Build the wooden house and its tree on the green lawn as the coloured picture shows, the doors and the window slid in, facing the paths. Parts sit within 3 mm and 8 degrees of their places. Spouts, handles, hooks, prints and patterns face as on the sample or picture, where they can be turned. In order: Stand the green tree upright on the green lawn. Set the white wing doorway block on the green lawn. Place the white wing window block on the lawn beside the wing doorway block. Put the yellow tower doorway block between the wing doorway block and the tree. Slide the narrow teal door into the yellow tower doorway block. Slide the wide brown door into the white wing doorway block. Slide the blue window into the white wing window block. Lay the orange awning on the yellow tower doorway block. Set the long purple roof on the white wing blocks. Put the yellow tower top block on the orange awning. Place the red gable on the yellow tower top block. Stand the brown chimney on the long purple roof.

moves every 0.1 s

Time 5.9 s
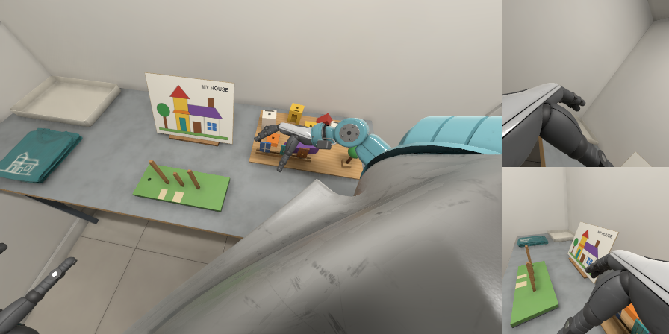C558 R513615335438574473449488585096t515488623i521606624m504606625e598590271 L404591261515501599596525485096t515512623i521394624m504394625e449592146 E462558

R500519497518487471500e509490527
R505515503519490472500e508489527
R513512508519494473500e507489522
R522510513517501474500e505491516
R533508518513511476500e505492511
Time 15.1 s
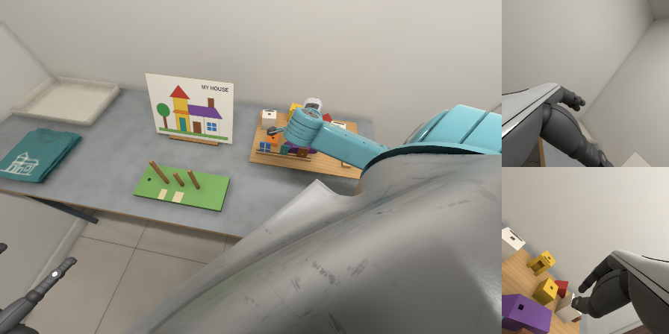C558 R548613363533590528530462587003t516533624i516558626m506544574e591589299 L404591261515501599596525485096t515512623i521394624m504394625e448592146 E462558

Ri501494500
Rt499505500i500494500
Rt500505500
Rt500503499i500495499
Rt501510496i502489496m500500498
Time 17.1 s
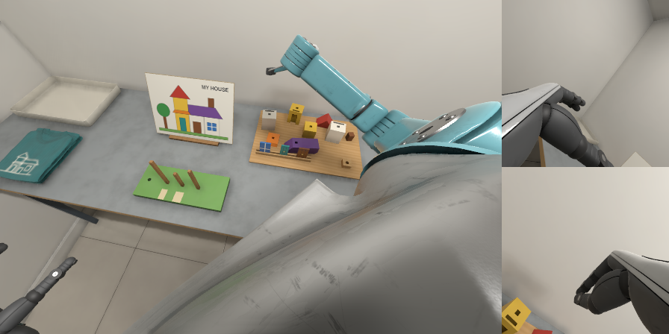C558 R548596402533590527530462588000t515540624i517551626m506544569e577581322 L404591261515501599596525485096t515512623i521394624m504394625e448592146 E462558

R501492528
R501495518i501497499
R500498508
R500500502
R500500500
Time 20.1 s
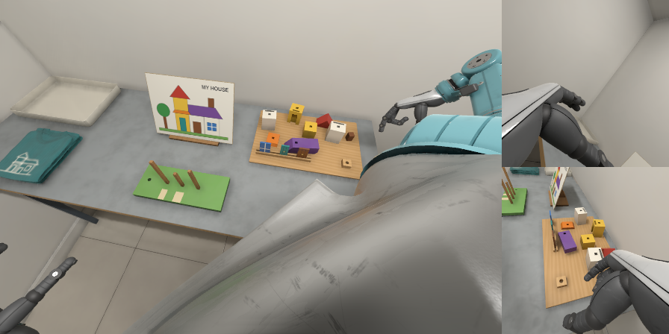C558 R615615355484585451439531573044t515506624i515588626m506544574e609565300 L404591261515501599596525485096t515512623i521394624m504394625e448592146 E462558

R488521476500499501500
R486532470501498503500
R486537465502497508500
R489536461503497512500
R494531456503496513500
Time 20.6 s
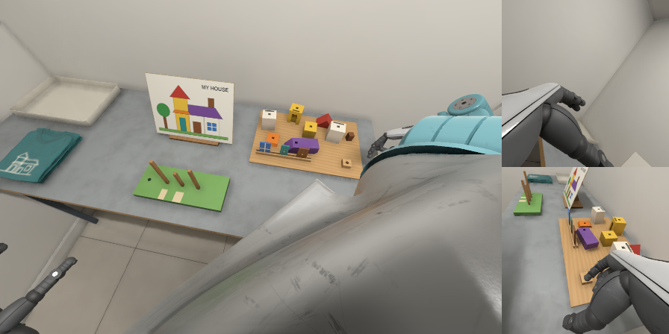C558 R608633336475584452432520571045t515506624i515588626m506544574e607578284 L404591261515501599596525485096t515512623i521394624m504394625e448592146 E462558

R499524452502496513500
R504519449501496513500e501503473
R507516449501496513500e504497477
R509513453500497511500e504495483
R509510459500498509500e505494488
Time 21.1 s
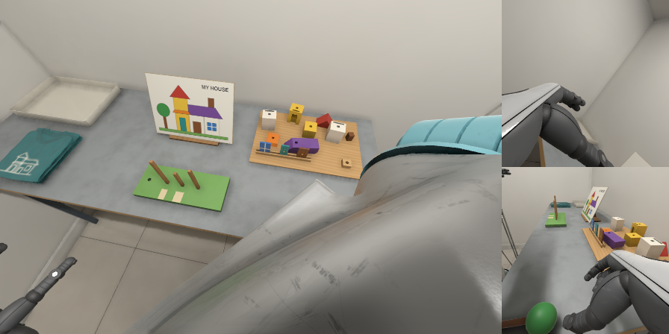C558 R610641310460579452425502567045t515506624i515588626m506544574e607580270 L404591261515501599596525485096t515512623i521394624m504394625e448592146 E462558

R508508467499499505500e504494490
R506506476499499502500
R503503487
hold
R500500500500500500500
hold
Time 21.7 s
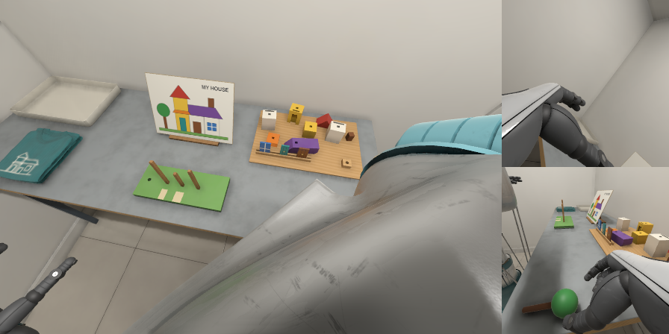C558 R612643301458577452425500566045t515506624i515588626m506544574e608579267 L404591261515501599596525485096t515512623i521394624m504394625e448592146 E462558

R499501500t500501500i500499500
R496506497t500503500
R492512493t500508500i500494500m500500498
R490516490t500501500i500501500m500500499
R490517489500500501500t500498500i500501500m500500501
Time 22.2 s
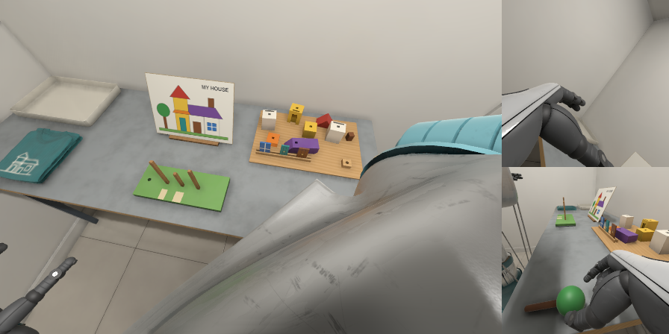C558 R609649298458577452425500566040t515510624i515586626m506544573e606581265 L404591261515501599596525485096t515512623i521394624m504394625e448592146 E462558

R492515490m500500501
R494512493
R496507496
hold
R500500500
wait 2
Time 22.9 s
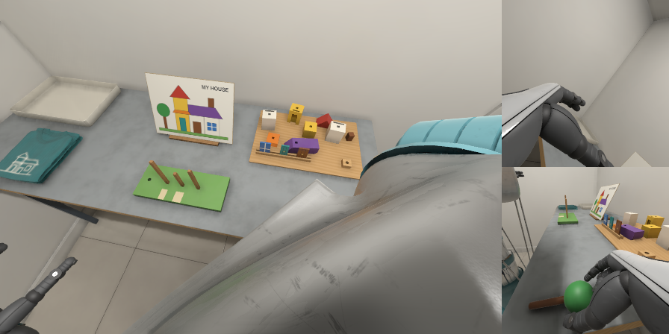C558 R607653296457576452425499566044t515507624i515587626m506544574e604583263 L404591261515501599596525485096t515512623i521394624m504394625e448592146 E462558

hold
Rt500505500i500497500
hold
Rt500505500
Rt500504500i500497500
Rt500503500
Rt500503500i500497500
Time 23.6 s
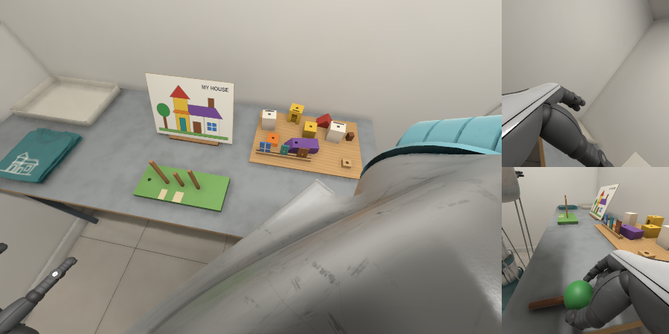C558 R607653296457576452425500566035t515513624i515583626m506544574e604583263 L404591261515501599596525485096t515512623i521394624m504394625e448592146 E462558

Rt500503500i500497500
Rt500503500i500496500
Rt500504500i500495500
Ri500495500
Rt500504500i500494500
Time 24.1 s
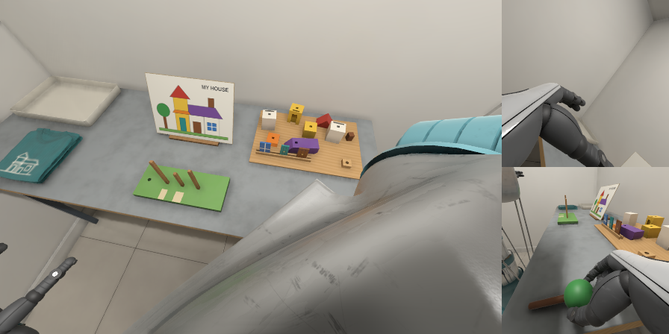C558 R607653296457576452425499566029t515517624i515577626m506544574e604583263 L404591261515501599596525485096t515512623i521394624m504394625e448592146 E462558

Rt500502500i500496499
Rt501509499i501491499m500500498
Rt501515497i501486497m500500497
Rt502516497i502485497m500500497
Rt502517497i502483497m500500497
Rt501517497m500500497
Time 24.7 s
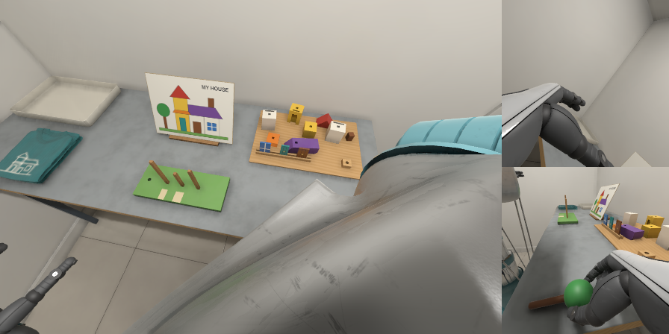C558 R607653296457576452425499566026t515518624i516575625m506544570e604583263 L404591261515501599596525485096t515512623i521394624m504394625e448592146 E462558

Rm500500497
Rm500500497
R499492500
R498478501m500500497
R488471506
R471473515m500500497
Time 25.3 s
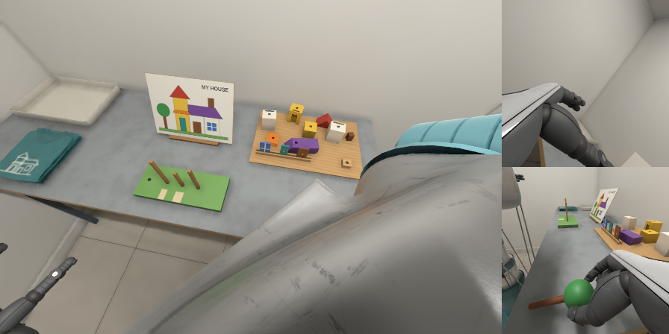C558 R606647296458577452425500566026t515518624i516575626m506544566e604582258 L404591261515501599596525485096t515512623i521394624m504394625e448592146 E462558

R458479522
R452482525
R451484526m500501499
R451484526
R451484525501500500500
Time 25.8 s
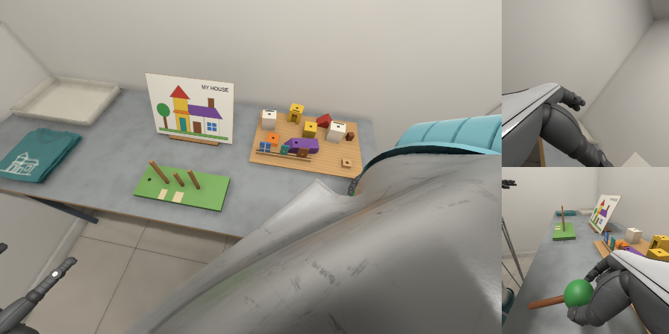C558 R583636308458577451424500565027t515518624i516575626m506544563e600585254 L404591261515501599596525485096t515512623i521394624m504394625e448592146 E462558

R451484524503501499500
R450484523505501498500
R450484522508501498500
R450484520510501497500
R449484518512502496500
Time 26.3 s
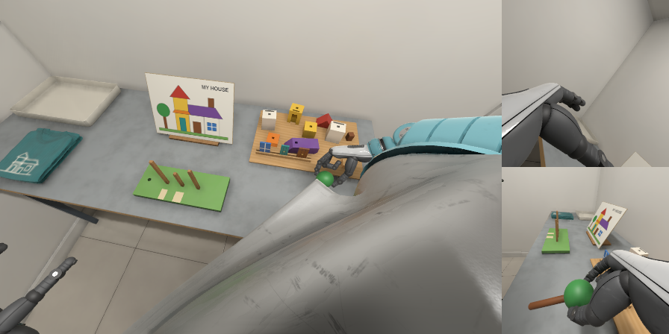C558 R554627322462583460425497566027t515518624i516575626m506545563e595591257 L404591261515501599596525485096t515512623i521394624m504394625e448592146 E462558

R448483517513502496500
R448483516512501496500
R448484515512501496500
R447484514513500497500
R447484513513500497500
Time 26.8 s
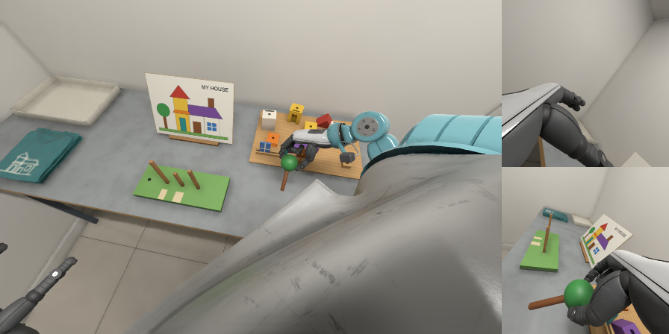C558 R529620330468592479426489566027t515518624i516575626m506545563e588598264 L404591261515501599596525485096t515512623i521394624m504394625e448592146 E462558

R447484512513500496500
R447484512512500496500e469518528
R447484512512500497500
R447484512513500497500
R447484512513499497500
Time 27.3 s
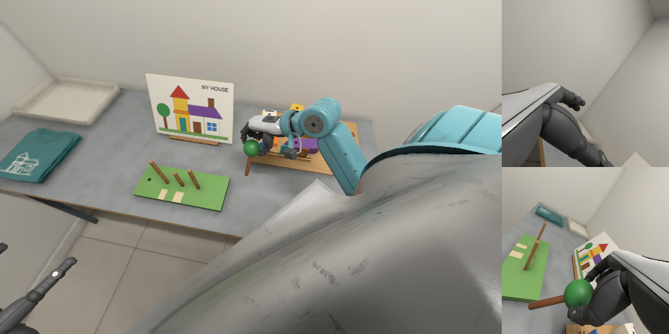C558 R498611339475597503424479561027t515518624i516575626m506545563e572606280 L404591261515501599596525485096t515512623i521394624m504394625e449592146 E462558

R447485512513499497500
R446486511513499497500
R446487508513498497500e452503518
R445489505513498497500e458499519
R444492502513498497500e466494523
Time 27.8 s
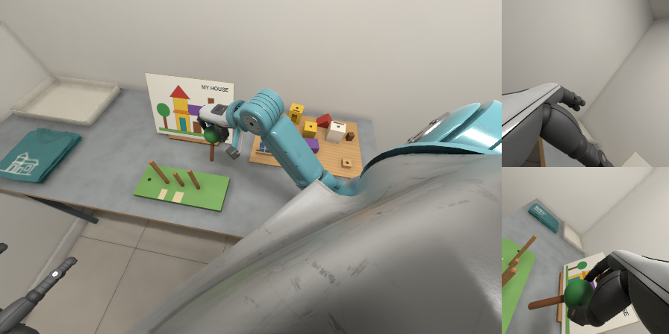C558 R469604345481595525421470553027t515518624i516575626m506545563e548608293 L404591261515501599596525485096t515512623i521394624m504394625e449592146 E462558

R444495500513498497500e470491525
R444499496513498498500e471489523
R443502492512497498500e471486523
R444505488512497497500e471483524
R446508486512497497500t502517497e469481522
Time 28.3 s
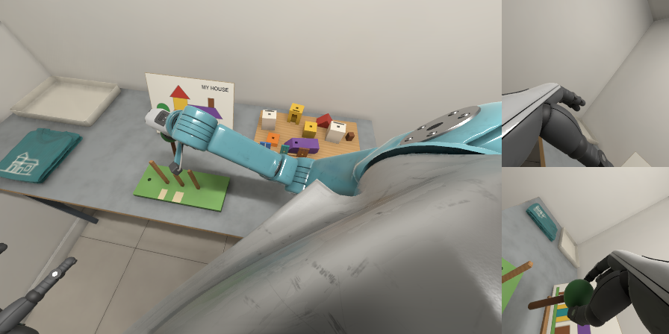C558 R442602343484588544417464543027t515518624i516575626m506545563e531601306 L404591261515501599596525485096t515512623i521394624m504394625e449592146 E462558

R447511484512496498500e466483512
R447514483512496498500e463488497
R450521483511496498500
R453529484509497498500
R465536488506498498500e473490491
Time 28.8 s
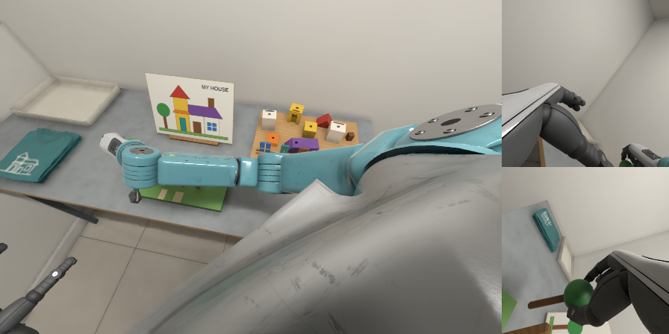C558 R411611335486576563413460528027t515518624i516575626m506545563e512594304 L404591261515501599596525485096t515512623i521394624m504394625e449592146 E462558

R481543493503498499500e485488504
R494542499501499500500e494491508
R501535501e497495506
R501522500e498497503
R501510500
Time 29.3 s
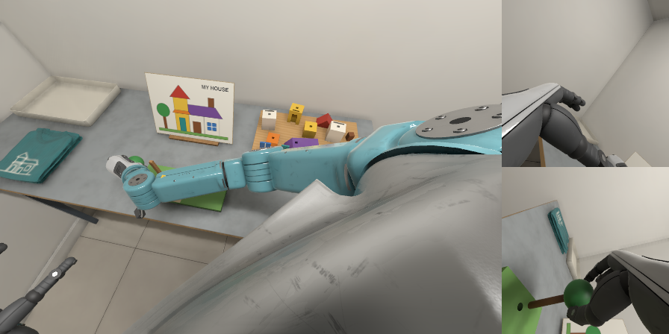C558 R406628334486574566412460526027t515518624i516575626m506545563e507590306 L404591261515501599596525485096t515512623i521394624m504394625e449592146 E462558

hold
hold
R500501499
R500504498
R500505497e498498500
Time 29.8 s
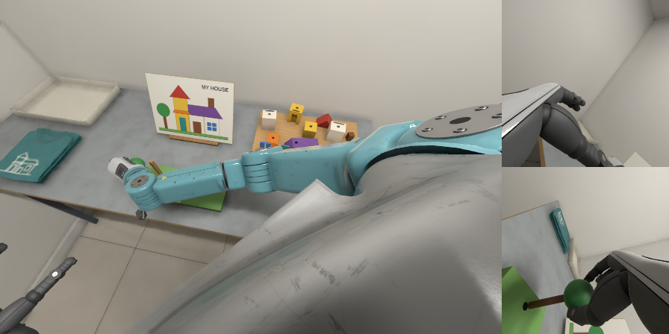C558 R406630333485574565412460526027t515518624i516575626m506545563e507590306 L404591261515501599596525485096t515512623i521394624m504394625e448592146 E462558

R500505498501500500500e497497502
R500505500e498498501
R500506499e498499500
R500505499e498499500
R500503500
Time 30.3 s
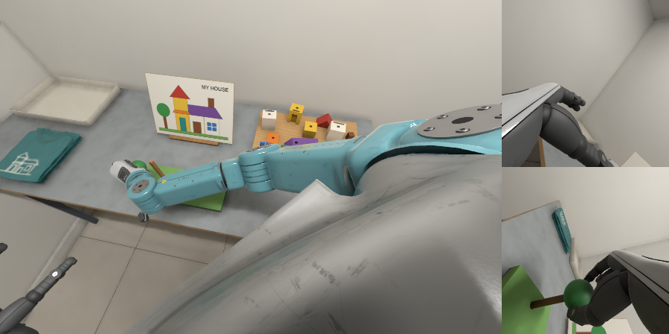C558 R406633333485574566412460525027t515518624i516575626m506545563e506589306 L404591261515501599596525485096t515512623i521394624m504394625e448592146 E462558

hold
hold
R500504500
R500508500e498498500
R501507500
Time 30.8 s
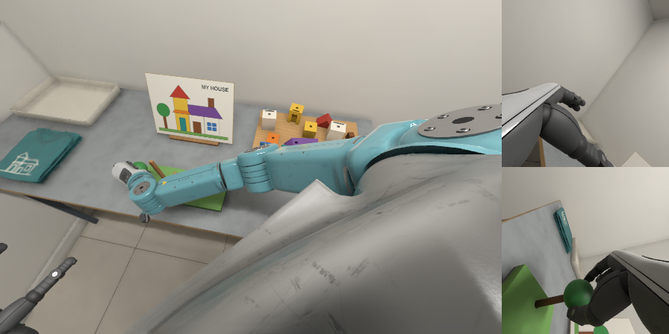C558 R406635333485574566412460525027t515518624i516575626m506545563e505589306 L404591261515501599596525485096t515512623i521394624m504394625e448592146 E462558

hold
hold
R500501500t501509499i501492499
Rt500499500i500499500
Ri500501500
Rt500498500i500501500
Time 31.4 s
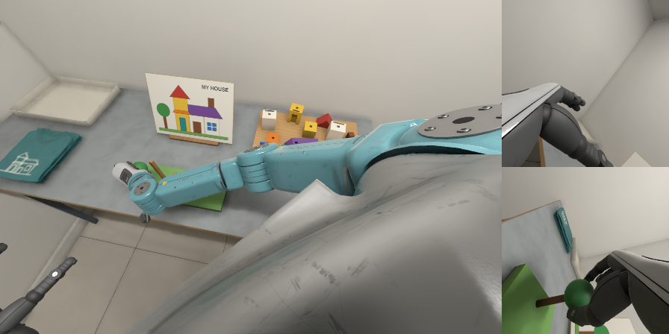C558 R407635333485574566412460525029t515517624i515577626m506545563e505589306 L404591261515501599596525485096t515512623i521394624m504394625e448592146 E462558

Rt500498500i500502500
Rt500497500i500502500
Ri500502500
Rm500499504
Rm500500506
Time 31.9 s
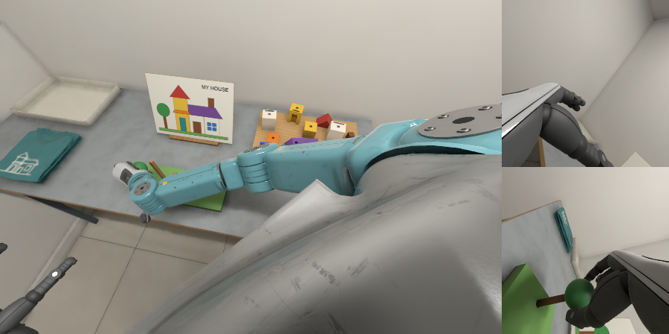C558 R407635333485574566412460525033t515514624i515580626m506544565e505589306 L404591261515501599596525485096t515512623i521394624m504394625e448592146 E462558

Rm500500506
Rm500500506
Rm500499505
hold
R501494495m500500502e500497504
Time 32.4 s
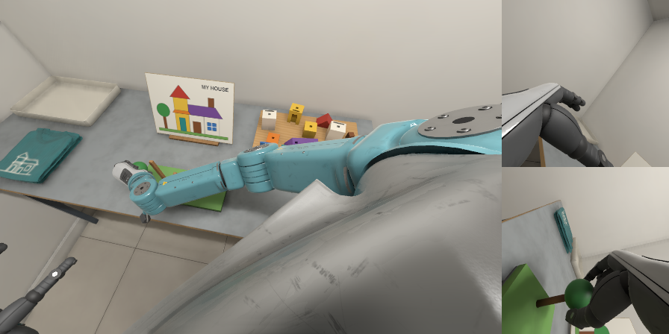C558 R407635333485574566412460525033t515514624i515580626m506543573e505589306 L404591261515501599596525485096t515512623i521394624m504394625e448592146 E462558

R503485487e501494510
R504480482m500500501
R504481482
R503486488
R502494494
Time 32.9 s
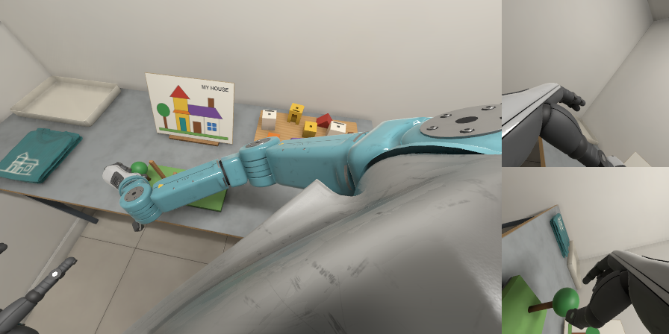C558 R408626325485574566412460525033t515514624i515580626m506543574e506587309 L404591261515501599596525485096t515512623i521394624m504394625e448592146 E462558

hold
R500500500
hold
Ri500501500m500500501
Rt500494501i501508501m499501512
Rt500485501i503514501m498512533
Rt500478499i505521499m498542546
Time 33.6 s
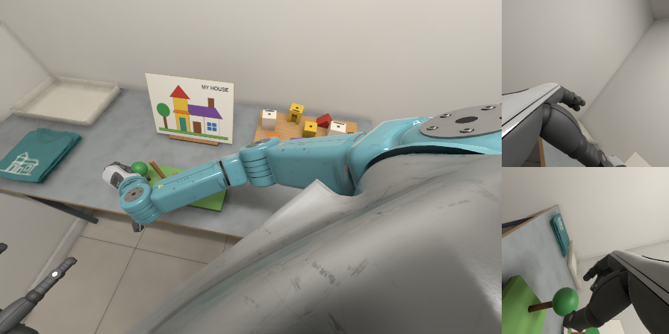C558 R408626325485574566412460525050t515504626i517591627m505548598e506588309 L404591261515501599596525485096t515512623i521394624m504394625e448592146 E462558

Rt500481498i505518498m499555538
Rm500545517
Rt500495499m500527503
Rm500513499
hold
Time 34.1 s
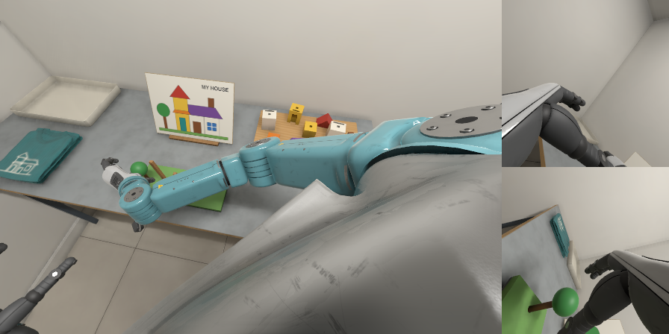C558 R408626325485574566412460525096t515488623i521604625m504605625e506588309 L404591261515501599596525485096t515512623i521394624m504394625e448592146 E462558

R500492500t500505501i500495500m500492499
R500478500t500511501i500489500m500488500
R505467504t500515501i500490500m500488500
R515463510t500513500i500494498m500488500e512490523
R527467518499502499500t500510500i500493499m500495500
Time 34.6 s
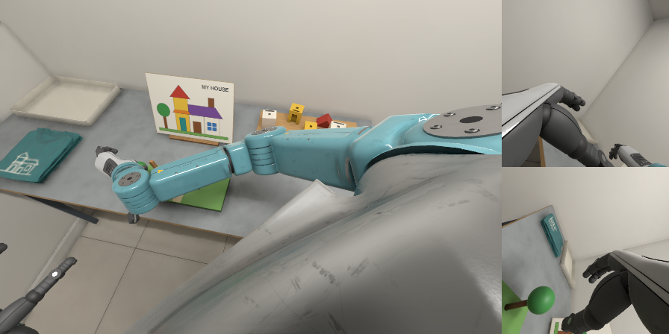C558 R413612328485574566412460526071t515504624i521591625m504589625e509585315 L404591261515500599596525485096t515512623i521394624m504394625e448592146 E462558

R537477525499505499500t500505500i500495500m500495500
R542485529498509498500i500498500m500499500
R543490530496512498500t500507500i500497500m500497500e527497517
R543492530495515498500t500501500i500499500m500499500e524496515
R543491530495516498500t500506500i500495500m500497500
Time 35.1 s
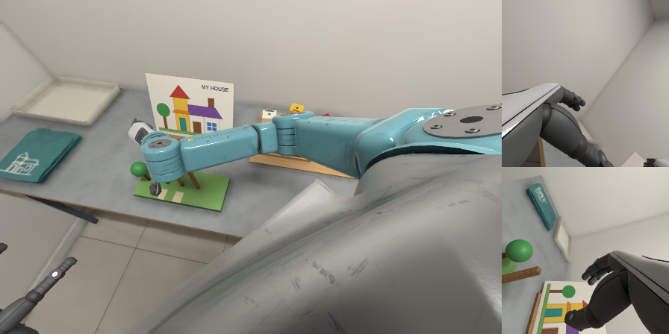C558 R436605343500578562418464545060t515511624i521586625m504586625e523583325 L404591261515501599596525485096t515512623i521394624m504394625e448591146 E462558

R543489530495516498500t500497500i500499500m500499500
R542487530495516498500
R542485530495516498500e519491512
R541483530495516498500i500501500
R540481530494515499500
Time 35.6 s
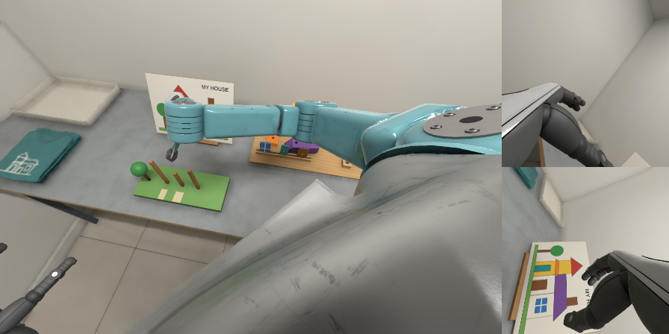C558 R459598358519584551434472570061t515508625i521585625m504585625e535580331 L404591261515501599596525485096t515512623i521394624m504394625e448592146 E462558

R540482530494515499500
R541485531495516499500
R542490532495516499500e521489508
R542496534494515500500e524489507
R542502535494515500500
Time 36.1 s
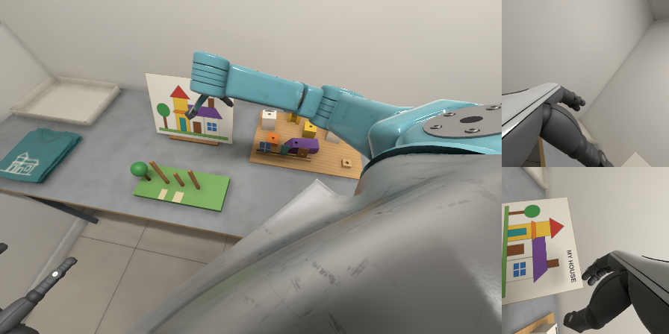C558 R479592373530588536453480586062t515508624i521585625m504585625e546575336 L404591261515501599596525485096t515512623i521394624m504394625e448592146 E462558

R541509534495515500500
R540514534495515501500
R538518534495515501500
R537523533494515501500
R535528531495515502500
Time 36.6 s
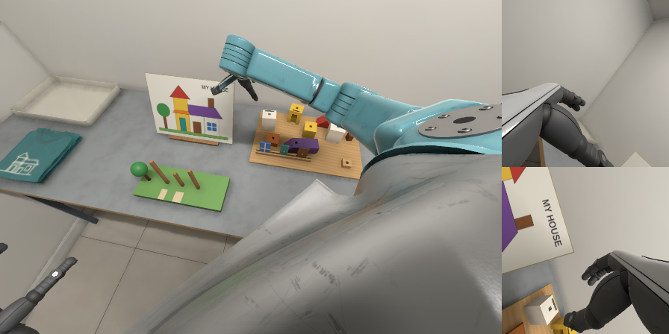C558 R501601390537591517480490597062t515508624i521585625m504585625e556574335 L403591261515501599596525485096t515512623i521394624m504394625e448592146 E462558

R533532529495514502500e508501499
R529537526495514502500e502502499
R524542523495514502500
R518544517496512502500
R511543510498508502500
